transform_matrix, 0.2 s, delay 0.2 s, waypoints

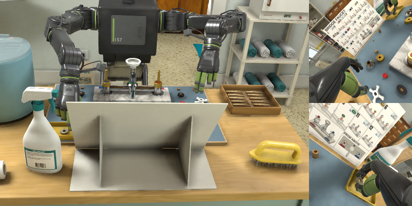R 736 -196 50, 0 0 -100, 100 -1 0, 18, tips 14 30 124, 24 62 125, 6 64 126, -10 43 56, -22 42 51. L 568 258 111, 0 0 -100, -94 34 -1, 51, tips 15 -14 125, 24 -80 126, 6 -80 125, -10 -40 66, -21 -39 60. Base. Camera 1774 -72 744, -86 11 -50, 9 99 7
right matrix: 0.008 1.000 0.001 0.736 1.000 -0.008 0.001 -0.196 0.001 0.001 -1.000 0.050; gripper: 0.018; thumb: 0.014 0.030 0.124; index: 0.024 0.062 0.125; middle: 0.006 0.064 0.126; ring: -0.010 0.043 0.056; little: -0.022 0.042 0.051
left matrix: -0.341 -0.940 0.004 0.568 -0.940 0.341 -0.004 0.258 0.003 -0.005 -1.000 0.111; gripper: 0.051; thumb: 0.015 -0.014 0.125; index: 0.024 -0.080 0.126; middle: 0.006 -0.080 0.125; ring: -0.010 -0.040 0.066; little: -0.021 -0.039 0.060
base: 0.000 0.000 0.000

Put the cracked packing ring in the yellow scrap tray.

right matrix: 0.007 1.000 0.001 0.736 1.000 -0.007 0.000 -0.197 0.000 0.001 -1.000 0.031; gripper: 0.003; thumb: 0.014 0.042 0.121; index: 0.023 0.058 0.124; middle: 0.006 0.056 0.123; ring: -0.010 0.042 0.057; little: -0.021 0.041 0.052
left matrix: -0.330 -0.944 0.002 0.568 -0.944 0.330 -0.003 0.259 0.002 -0.003 -1.000 0.112; thumb: 0.015 -0.013 0.125; ring: -0.010 -0.041 0.066
